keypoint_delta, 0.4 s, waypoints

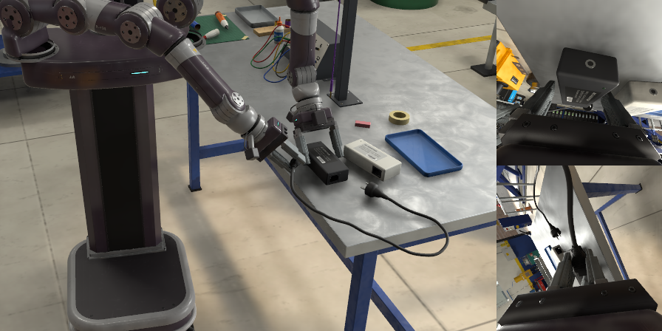R 134 877 1392, 74 67 0, -67 74 2, 27. L 214 922 1497, 25 76 -59, 92 0 40, 88. Camera 955, 1 54 84, 100 -2 0

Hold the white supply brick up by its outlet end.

R500500500493507500507493500 L521450530498500499498500501
